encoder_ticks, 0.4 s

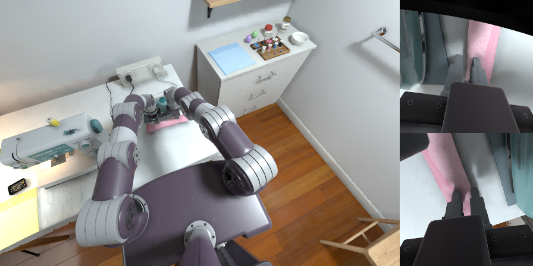R joints -14 85 20 26 -2 46 -66, 584 -62 52, 5 -1 -100, 99 -15 5, 16. L joints -13 95 -8 51 -1 37 -85, 593 67 51, 9 -1 -100, -98 16 -9, 16. Torso joints 818. Base. Camera 2 -19 924, 43 -15 -89, -32 -95 0
1887,3020,2275,2343,2025,2574,1297,16,1898,3129,1954,2632,2039,2467,1078,16,818,0,0,2048

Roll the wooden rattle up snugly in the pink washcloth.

1894,3117,2179,2281,2019,2626,1292,16,1899,3188,1931,2537,2039,2505,1078,16,818,0,0,2048
